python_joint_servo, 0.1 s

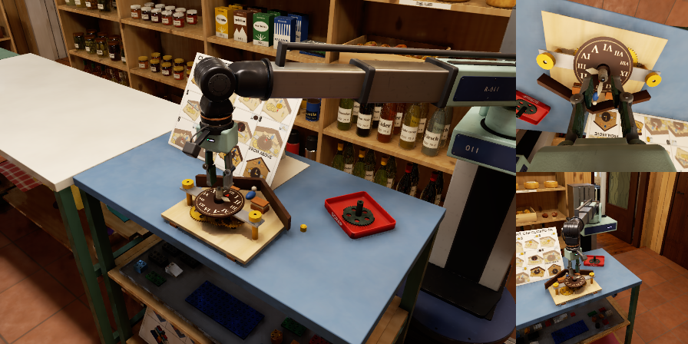R joints 33 97 194 194 0 -97 -46, 756 -459 132, 1 0 -100, 22 -97 0, 28. Torso joints 584. Base. Camera 1303 66 621, -67 -52 -53, -61 79 0
arm.servo_j([0.577, 1.696, 0.194, 0.194, 0.003, -1.691, -0.803])
arm.gripper.move(0.028)
torso.move(0.584)
base.move(0.000, 0.000, 0.000)

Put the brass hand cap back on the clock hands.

arm.servo_j([0.560, 1.717, 0.179, 0.179, 0.002, -1.712, -0.699])
